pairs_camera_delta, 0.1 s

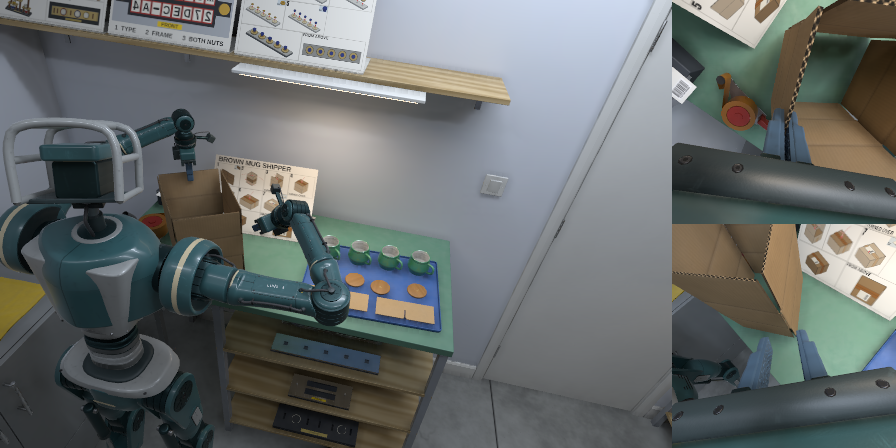R -231 5 1322, -59 19 79, 71 -36 61, 30. L -510 -166 1493, -9 80 60, 33 59 -74, 3. Base. Camera 1104, 10 -80 -59

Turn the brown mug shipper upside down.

R: position x=+0 y=+0 z=+2 rotation rx=-0.1 ry=+0.0 rz=+0.0 | L: position x=+0 y=+0 z=+2 rotation rx=-0.3 ry=+0.0 rz=-0.2 grip=-2
